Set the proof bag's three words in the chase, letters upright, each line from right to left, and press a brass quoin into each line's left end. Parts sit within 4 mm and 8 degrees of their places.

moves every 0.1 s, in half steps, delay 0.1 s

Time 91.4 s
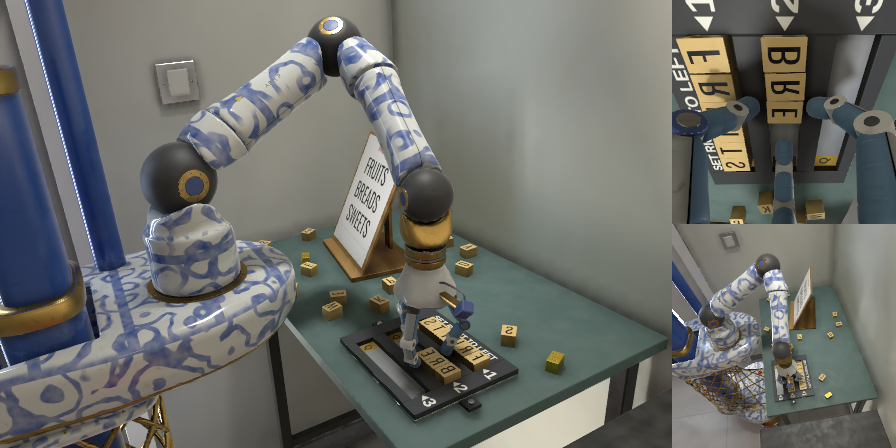C521 R529619424497600502400497505047t500467647i527516647m474515647e502509482

R505470514500484500500t500501500i499499500m501500500
R511470526502468500500t500500501i502501501m497502501e475482515
R516476539504452500500e475482515
R522484551504436498500i502501500e475480513
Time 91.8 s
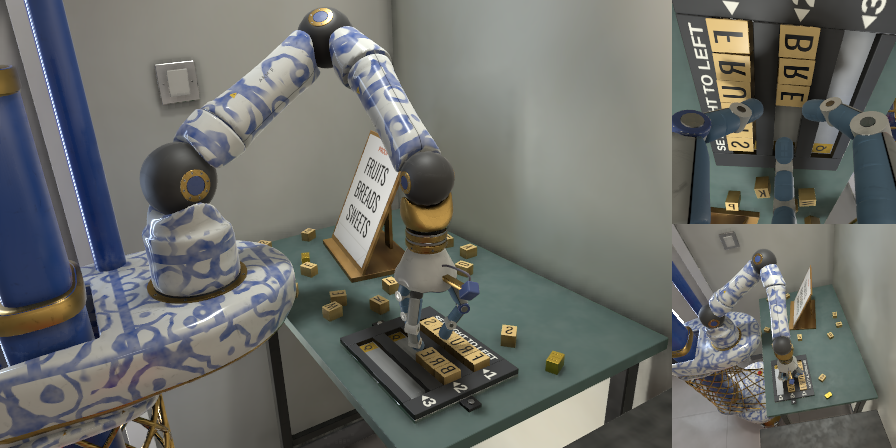C521 R530614427497600502400498493041t500470646i524514646m477514646e498505484

R525492559504426498500
R527496563504424498500
R527500563506422498500
R525500563506422498500
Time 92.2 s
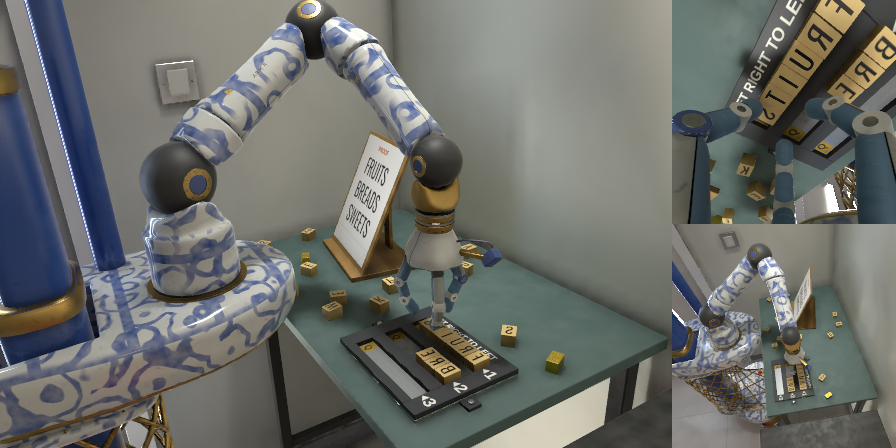C521 R536612441497600504421500439044t500470647i526515646m474515647e493501486

R525500561506422496500
R525498563506422496500e490494502
R527498561506422496500e494498504
R527500563506422496500e498498500
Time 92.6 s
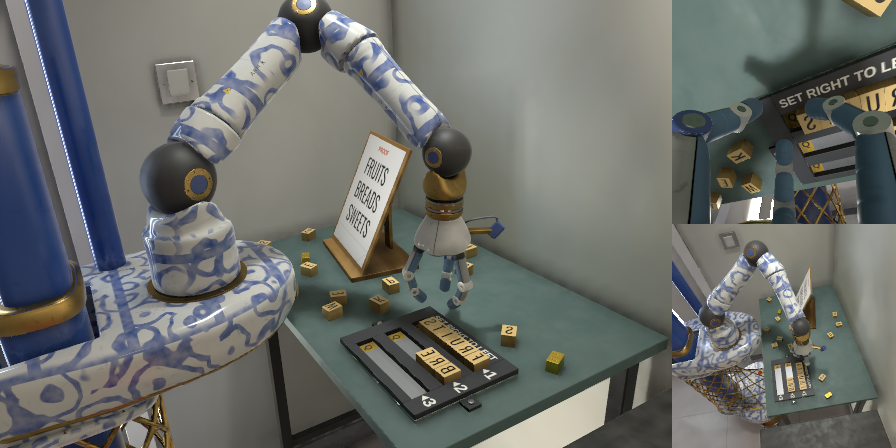C521 R541612454496600505468504405044t500470647i526515646m474515647e491499487

R527500563508424496500e500496498
R525500561508424494500e500498496
R525500561508422494500e502500496
R527498561508422494500
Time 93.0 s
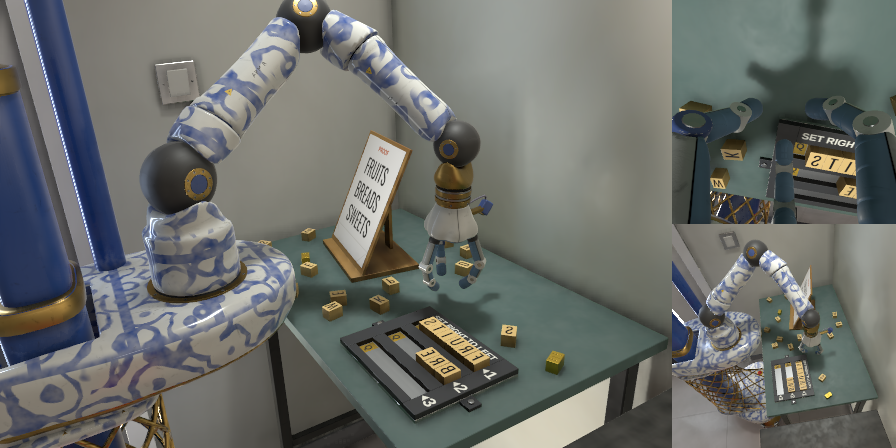C521 R547612468495600508525509404044t500470647i526515646m474515647e491499487

R527498561508424494500
R525500563508424492500
R525500563506422492500
R525500561506422492500
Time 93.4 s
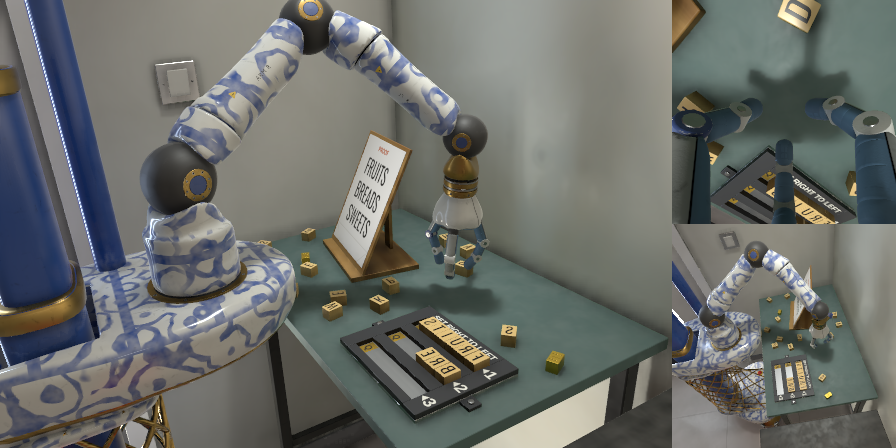C521 R552612481494599510574511433044t500470647i526515646m474515647e492500486

R525500561508422492500
R525500563508424492500e514518503
R525498563508424492500e516520505
R525500563508422492500e516520501
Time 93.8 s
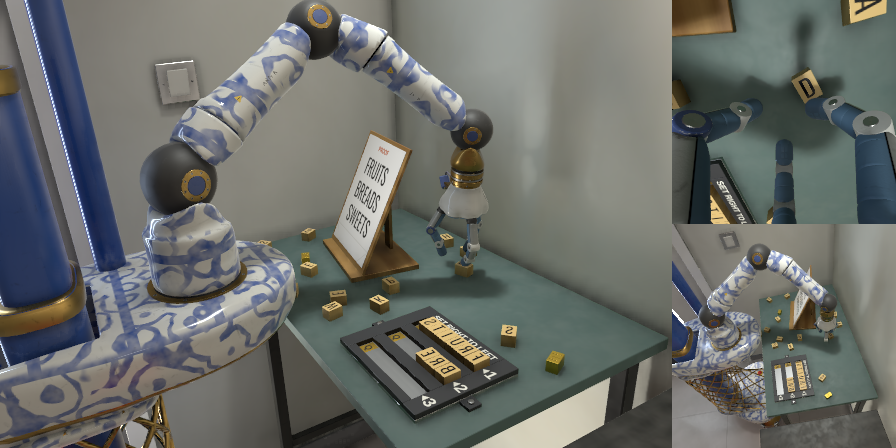C521 R557612493494599511597509478044t500470647i526515646m474515647e495503486

R525500561510422492500e518522499
R523500561510424490500
R521500561508424490500
R521498559508424490500
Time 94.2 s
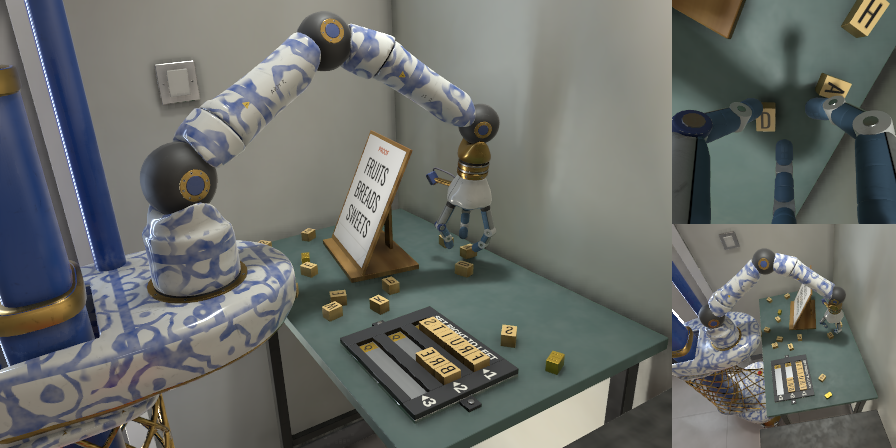C521 R563612508492599513591501542044t500470647i526515646m474515647e499509486

R520500553508432490500
R514502541508448492500
R509506528506464494500
R505508520504474496500
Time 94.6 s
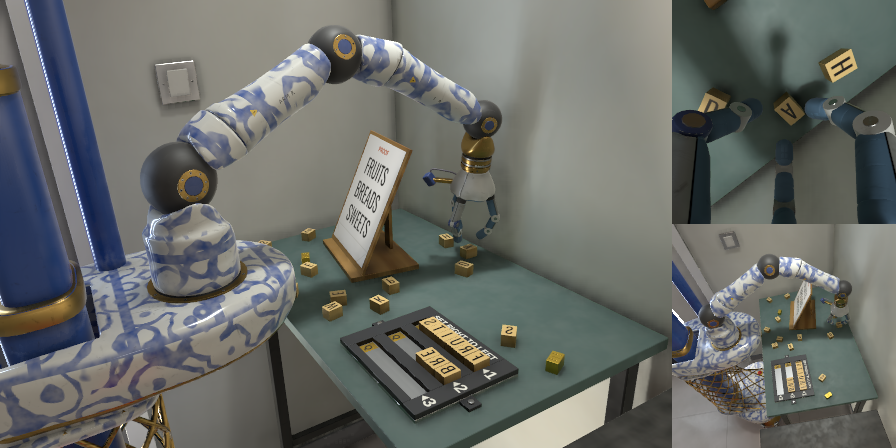C521 R566612518492599515563494577044t500470647i526515646m474515647e503514486

R503508514502482496500
R504506508502490498500
hold
R500502500
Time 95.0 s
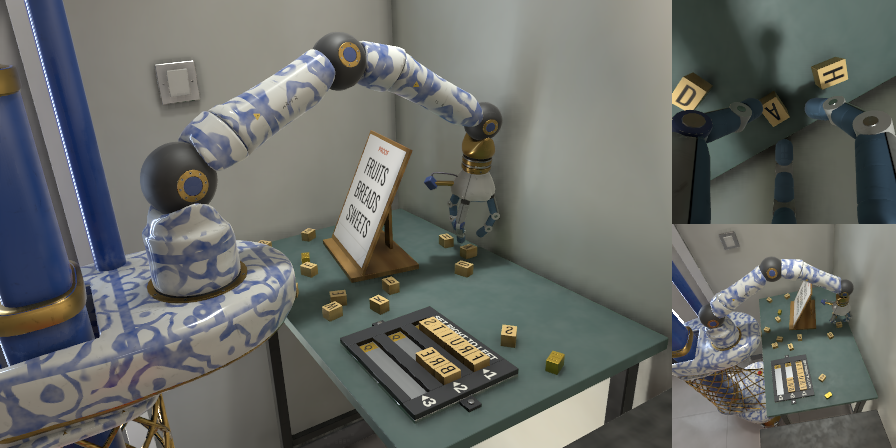C521 R567614521492598515554491584044t500470647i526515646m474515647e504516486

R500500500500500500500
hold
hold
R498508500
R498518502
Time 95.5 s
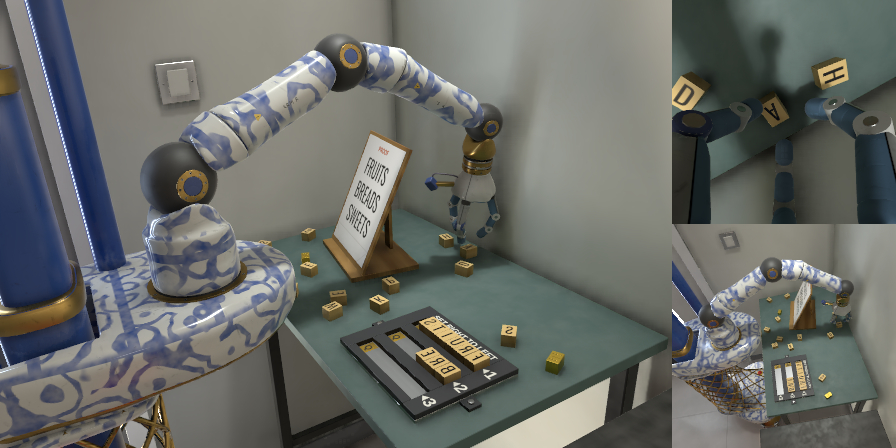C521 R567614521492598515554491584044t500470647i526515646m474515647e504516486

R498528504
R498530506
R498526504
R498518504
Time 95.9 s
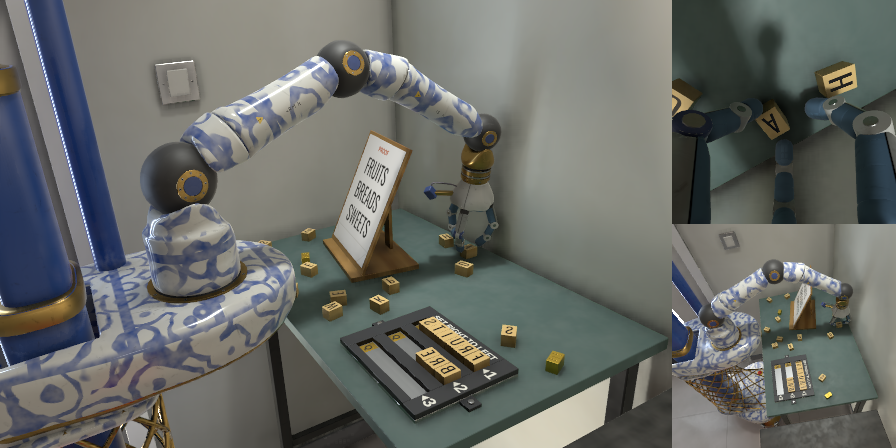C521 R567620522491598515554492584044t500470647i526515646m474515647e505520487

R500508502
hold
hold
R498500500t500503500i498499500m502498500
Rt500506500i496498500m504497500
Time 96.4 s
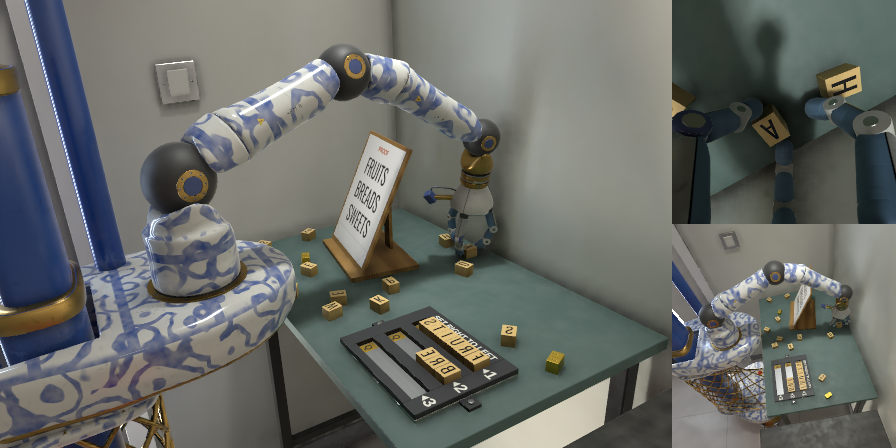C521 R567621522492598515554491584043t500470647i526515646m474515647e505520488

R500500500m504497500
Rt500506500i496498500m505498500
Rt500501500i496498500m501500500
Ri496498500
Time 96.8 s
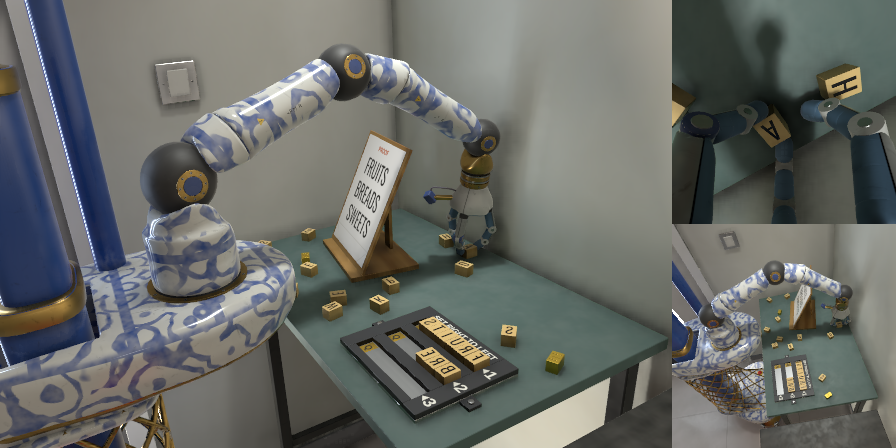C521 R567621522492598515554491584034t500476647i521512646m478514647e505520488

Rt500503499i499499500m503497499
Rt500507498i496498498m507495497
R500498500
R500492500i497498498m507494497
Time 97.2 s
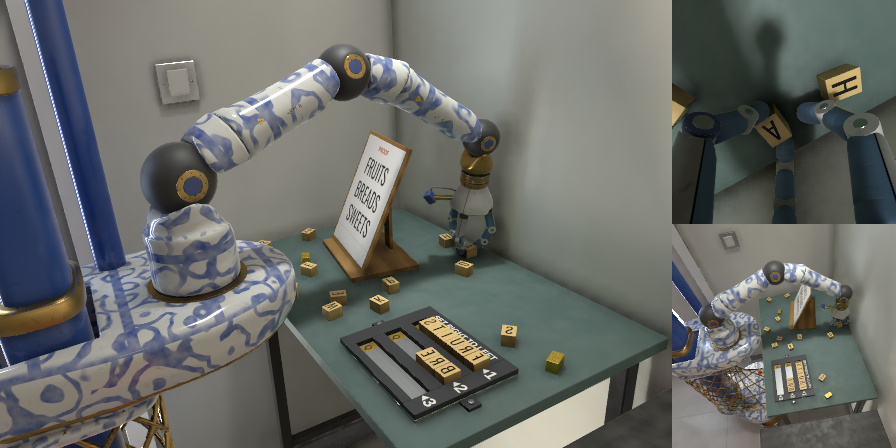C521 R567621522492598515554491584030t500477647i518510645m479514647e505520488

R500482500m505493498
R500470498
R500462498
R500460490
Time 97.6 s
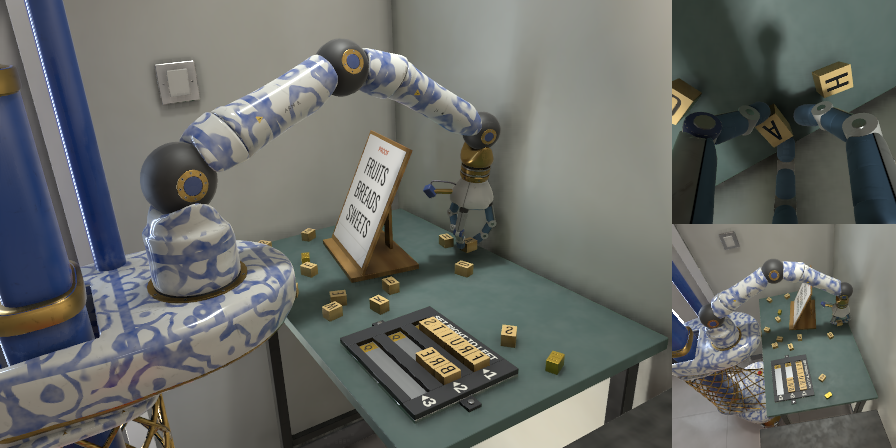C521 R567616522492598516554491584029t500477647i516509644m479514647e504517487

R501462480
R502472460498500502500
R501482440e497474480
R490492411498500504500e495466472
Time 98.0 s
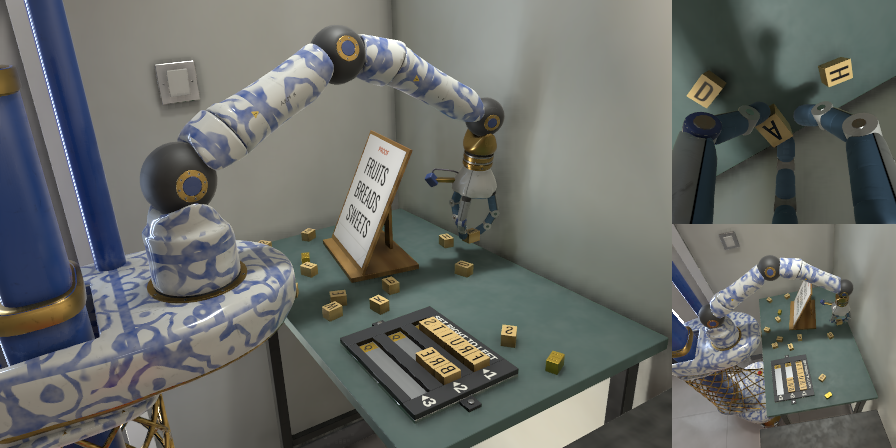C521 R567610514491598515554492584029t500477647i516509644m479514647e503511483

R477496391498500504500
R463498380498500506500
R449500380498500506500
R441500381498500506500
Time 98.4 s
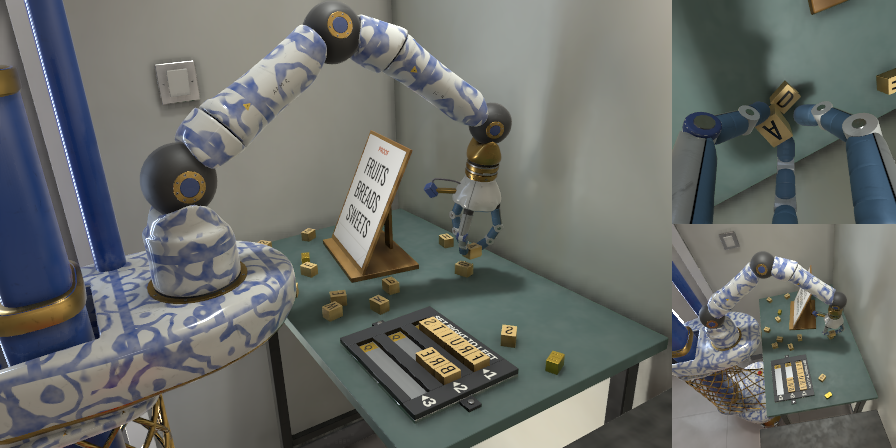C521 R561610493489598514554494584029t500477647i516509644m479514647e502504476

R437500381496500506500
R435500383496500506500
R435500383496500506500e484466459
R435500383496500506500e486472459
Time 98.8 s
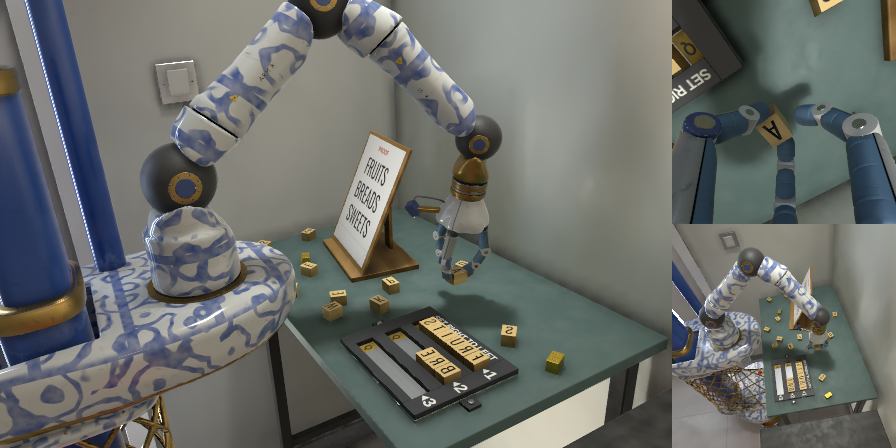C521 R546610465486598512554497584029t500477647i516509644m479514647e497491463

R435500385496500506500e488476455
R435502385496500506500e492480456
R439504391498500506500m504492497e496486458
R450508410498500506500e500494462
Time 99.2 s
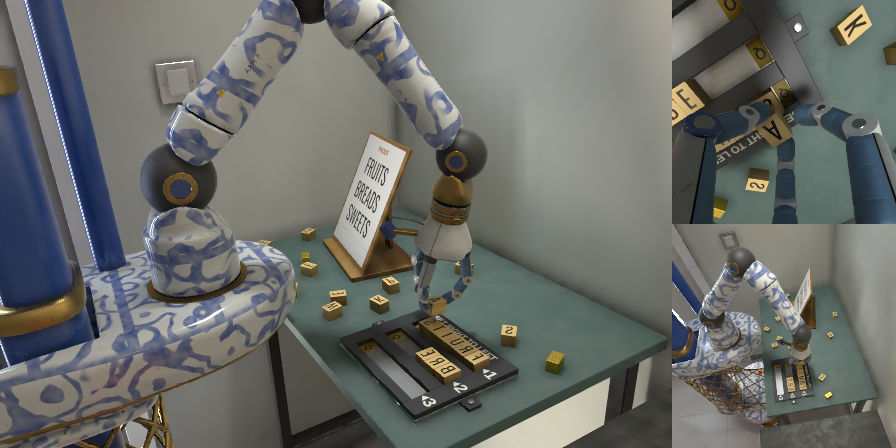C521 R532610441482598511555500584029t500477647i516509644m479514647e495486453

R461510430e503500470
R476508457498500504500
R487506477
hold
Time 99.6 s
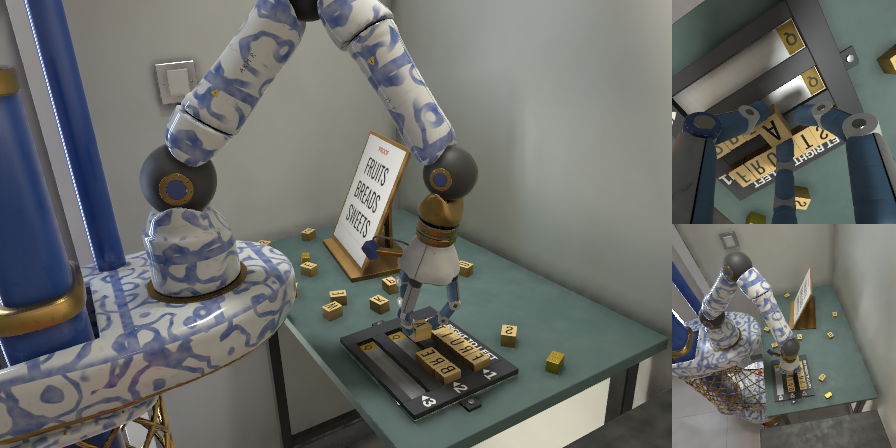C521 R526612430480597510555502584029t500477647i516509644m479514647e495487449

R500500498498500500500
hold
hold
R498514500498502500500
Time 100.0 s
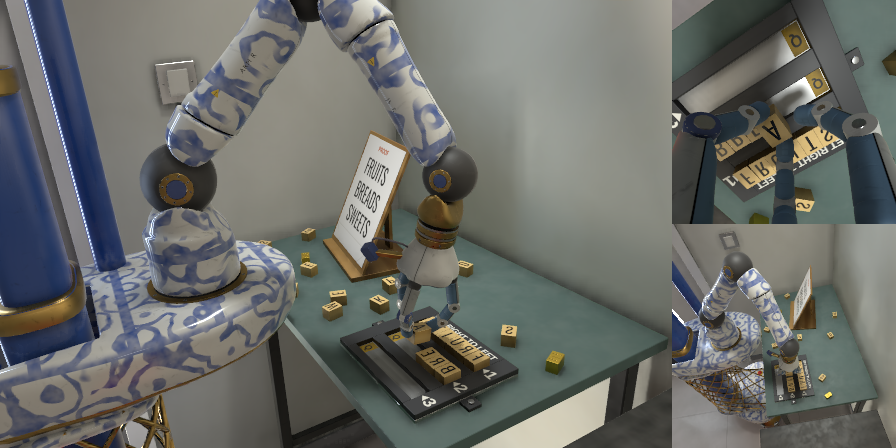C521 R526612430480598510555503584029t500477647i516509644m479514647e495487449

R498528500496502498500
R498528500
R500520500
R502512502502500498500
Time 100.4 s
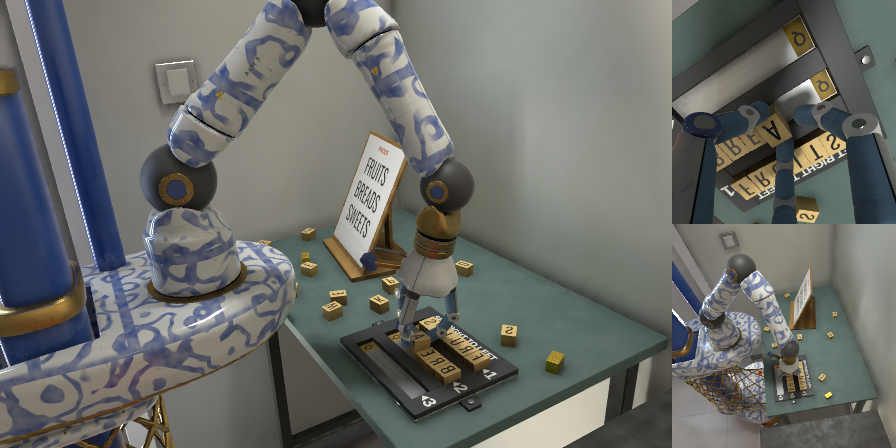C521 R526617430481598508556504583029t500477647i516509644m479513647e498489449

R504506502502500496500
R498506498504500490500
R496508496507500484500
R496508496509500484500
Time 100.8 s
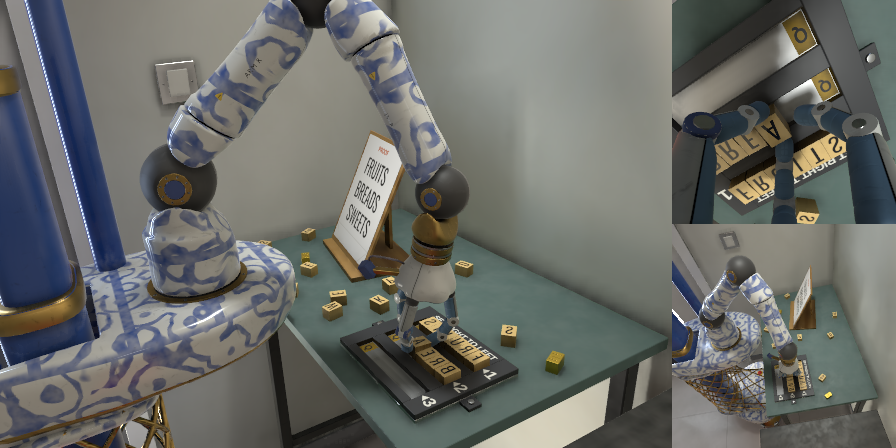C521 R526619430486598511556499583029t500476647i516509644m478513647e498489447

R496506496507500486500
R498504496504500492500
hold
hold
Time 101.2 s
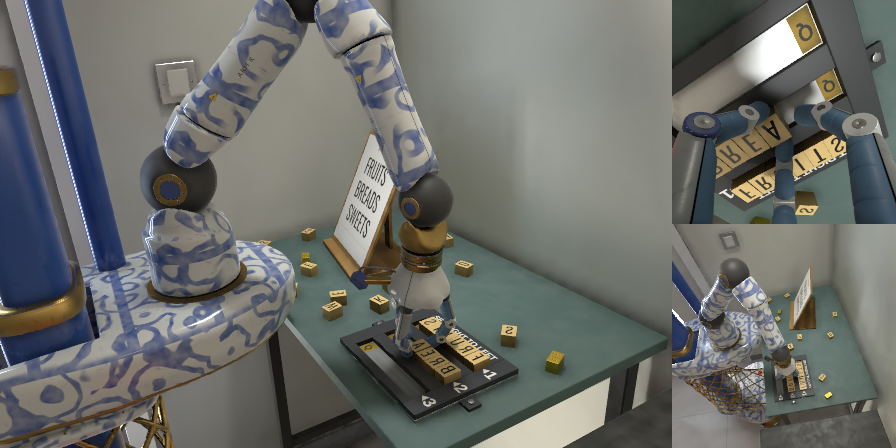C521 R526620429493599515555491583029t500477647i516509644m478513647e496487441

hold
Rt500503499m503497499
Rt500499500m501500500
Ri501501500m499500500
Rt500498500i502501500m498500500
